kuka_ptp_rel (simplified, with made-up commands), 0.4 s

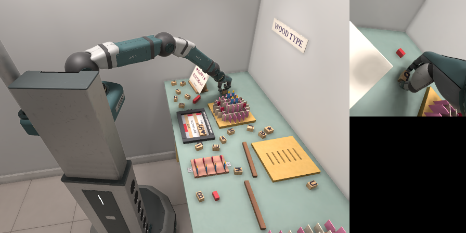R joints 50 85 48 8 6, 553 -563 23, 8 1 -100, 57 -82 4, 14, tips 14 27 124, 15 68 125, 7 43 69. Torso joints 817. Base. Camera -608 -423 824, 74 11 -66, 11 -99 -5

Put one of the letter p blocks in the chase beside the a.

PTP_REL {A1 0.25, A2 -6.85, A3 7.26, A4 -0.39, A5 -0.20}
GRIP(0.1)
SET_middle({middle_x 0.0, middle_y 0.0, middle_z -2.4})
